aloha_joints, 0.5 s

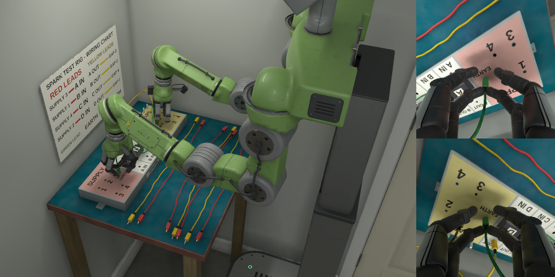R joints -1 -2 72 43 55 -137 -68, 562 -174 79, 8 5 -99, -53 85 0, 25, tips 18 -20 146, 18 21 147, -18 8 142, -18 -9 142. L joints -7 -1 71 42 54 -137 -62, 563 130 79, 8 -5 -100, 53 85 0, 24, tips 18 20 147, 18 -20 146, -18 -9 143, -18 9 143. Torso joints 703. Base. Camera -68 1014 1092, 27 -72 -64, -93 -36 2
[-0.119, -0.011, 1.237, 0.732, 0.947, -2.390, -1.088, 0.19, 0.018, 0.020, 0.147, 0.018, -0.020, 0.146, -0.018, -0.009, 0.143, -0.018, 0.009, 0.143, -0.021, -0.042, 1.254, 0.752, 0.962, -2.396, -1.184, 0.20, 0.018, -0.020, 0.146, 0.018, 0.021, 0.147, -0.018, 0.008, 0.142, -0.018, -0.009, 0.142, 0.703, 0.000, 0.000, 0.000]

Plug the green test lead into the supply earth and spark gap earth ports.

[-0.120, -0.020, 1.184, 0.756, 0.908, -2.333, -1.128, 0.20, 0.018, 0.020, 0.147, 0.018, -0.020, 0.146, -0.018, 0.004, 0.136, -0.018, -0.005, 0.137, -0.015, -0.043, 1.194, 0.773, 0.922, -2.339, -1.232, 0.20, 0.018, -0.020, 0.146, 0.018, 0.021, 0.146, -0.018, -0.004, 0.137, -0.018, 0.005, 0.135, 0.702, 0.000, 0.000, 0.000]
